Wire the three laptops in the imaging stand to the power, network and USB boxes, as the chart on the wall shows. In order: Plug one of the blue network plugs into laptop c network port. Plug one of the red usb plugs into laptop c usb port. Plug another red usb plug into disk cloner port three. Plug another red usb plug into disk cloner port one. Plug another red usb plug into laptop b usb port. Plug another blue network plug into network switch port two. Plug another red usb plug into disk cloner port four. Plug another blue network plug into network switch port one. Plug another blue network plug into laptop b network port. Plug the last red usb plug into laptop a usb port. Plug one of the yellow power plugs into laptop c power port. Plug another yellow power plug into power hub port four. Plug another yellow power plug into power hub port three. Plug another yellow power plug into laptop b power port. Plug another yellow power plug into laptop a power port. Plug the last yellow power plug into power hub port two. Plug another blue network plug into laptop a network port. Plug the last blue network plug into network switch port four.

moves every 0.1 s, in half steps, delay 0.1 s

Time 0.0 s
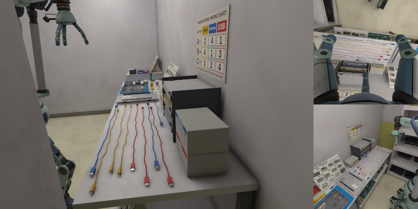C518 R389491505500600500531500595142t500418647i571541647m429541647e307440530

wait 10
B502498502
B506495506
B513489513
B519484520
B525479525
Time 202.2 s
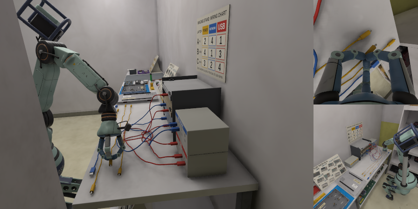C518 R451602404504586450417475450002t500491633i507504629m493506633e383502470

R500492500498498499500m507494494
R502476504498496496500
R503456513496494492500
R506440518495488491500
R510430532493482489500
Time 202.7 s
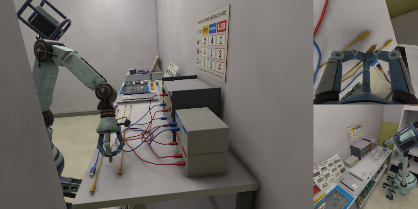C518 R452597405508585449418477448002t500491633i507504629m493506633e379500472

R518426551495474488500
R524436569495468491500
R531456582497466495500
R534474590500464497500t500506496i497498498m508493493
R536484592500462497500t500507495i496498497m509493492
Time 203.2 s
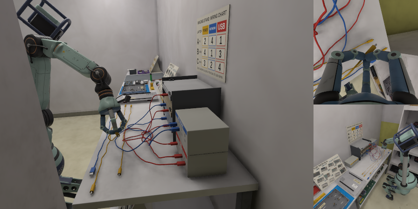C518 R457580421529581449431480430002t500491633i507504629m493506633e365494480

R535488593500462497500m509492492
R536490595501462498500
R534492598501462498500
R528494598501462498500
R517500599500462500500
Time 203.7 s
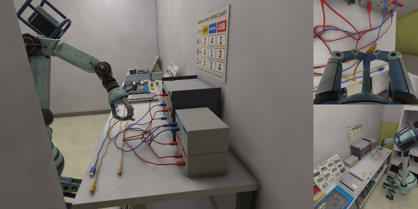C518 R467576446546580461459480411001t500491632i507504629m493506633e359492481

R504506599499462502500
R490516600500462503500
R477522597501462506500
R468526593501462506500
R463528592499462507500
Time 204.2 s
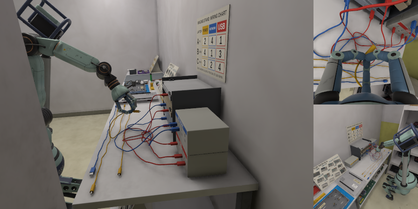C518 R467578474555581478493478403001t500491632i507504629m493506633e354491480

R472528594499462507500
R485532594499462507500
R513538588499466507500
R544540578499470504500
R569540564497476503500
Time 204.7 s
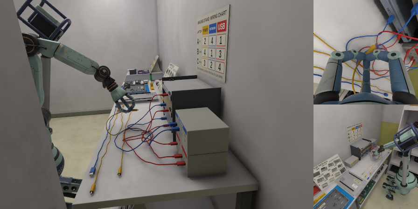C518 R462586499555583495527477406001t500491632i507504629m493506633e356492479

R580536551496480499500
R580532538497484497500
R574526527498488496500
R566522521498490493500
R557518516
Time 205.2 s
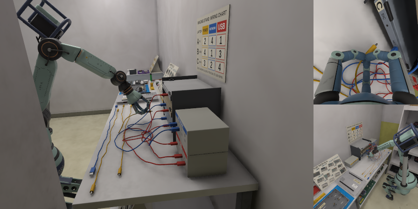C518 R482595512555583501542474413001t500491632i507504629m493506633e376498486

R548514511500498497500
R539508506500500497500t500506496i497499498m508493493
R524504502501500496500t500505497i498499499m507493494
R511500499m507494495
R503500500
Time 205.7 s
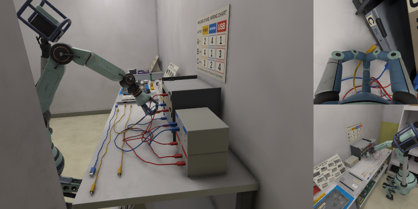C518 R494598515558582502544472415001t500491632i507504629m493506633e386503489

Ri498499499
hold
hold
hold
R503500500
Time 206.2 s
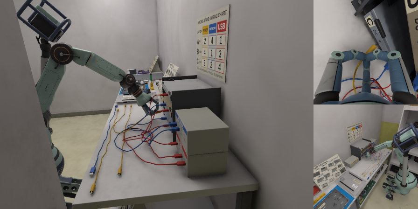C518 R494598515558581503543472415001t500491633i507504630m494506633e386504489

R508498499
R511498499
R511500499
R508502499
R507504498
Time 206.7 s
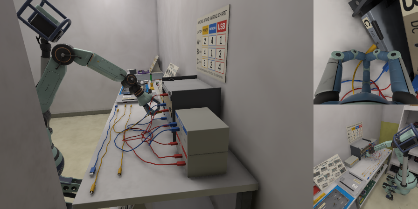C518 R496598515558581503544472415001t500491633i507504630m494506633e387504489

R507506495
R507508495500502500500
R507504501498504499500
R506498505497506500500
R508496506499508502500
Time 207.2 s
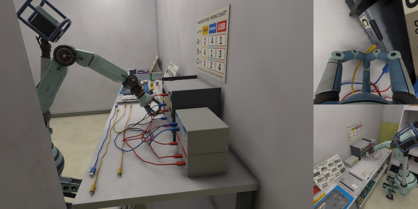C518 R498599514558581501542471414001t500491633i507504630m494506633e389506490

R511496506500510500500t500506496i497499498m508493493
R513498506t500507496i496498498
R515500504t500508495i495498497m510492492
R516500503
R517500501
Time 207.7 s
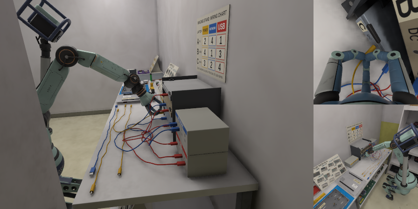C518 R499598515558582498537471412001t500491633i506503629m493506634e391507491

hold
hold
R497500500500500500500t500507495i497498497m509493492
R480496499t500500497i502502500m502497495
R461482497t500491500i509506502m492502498
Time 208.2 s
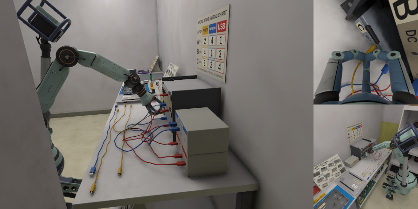C518 R499598515558581498537471412001t500492633i507503630m493506633e391507491

R446464500499498502500t500487502i511507503m488504500
R441468524496486505500t500489501m488506502
R444482552492472509500
R444494571491458514500
R445500579490448515500
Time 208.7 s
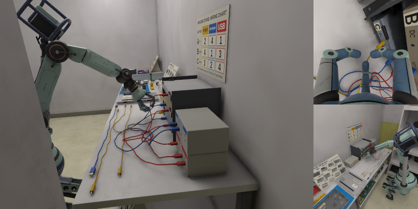C518 R485592522555584502551469420026t500479632i518510632m482510633e381501489

R445504582490444515500
R448504582491442514500
R451504581495440512500
R452504580500440510500
R453504583501440508500
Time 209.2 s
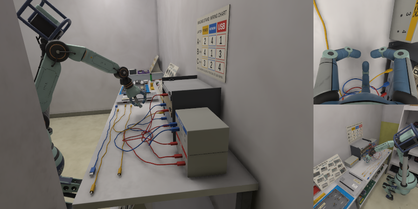C518 R470593544539590520587472459027t500479632i518511632m481511633e379500491

R455504582502440507500
R458506585506440505500
R461506585509440502500
R463506583510442500500
R464506579511444499500
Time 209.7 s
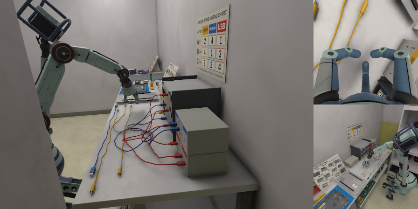C518 R458594567519590539596475510027t500479632i518511632m481511633e382502495

R469510573514448499500
R472516565514454499500
R477524553510464500500
R483532540506476502500
R492534522503488503500
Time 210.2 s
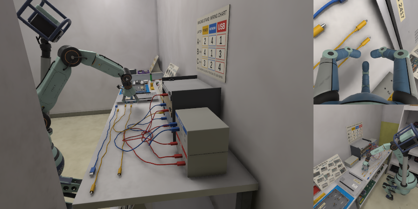C518 R450599585501586551585472545027t500479632i518511632m481511633e387507502

R498534509499496504500
R499520502
hold
R500500500
hold
